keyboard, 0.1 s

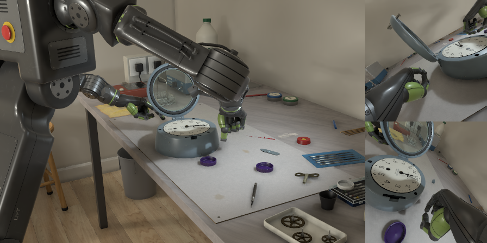R 104 504 1262, -8 100 2, 21 0 98, 0, tips 18 36 107, 19 54 108, 6 43 70, -10 41 62, -21 40 57. L -149 528 1491, 36 93 -9, -88 31 -36, 0, tips 33 -78 94, 29 -110 122, 5 -40 64, -10 -38 59, -22 -37 54. Base. Camera 554, -1 33 94, 100 4 0

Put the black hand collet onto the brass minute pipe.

R> a9 r4 w9
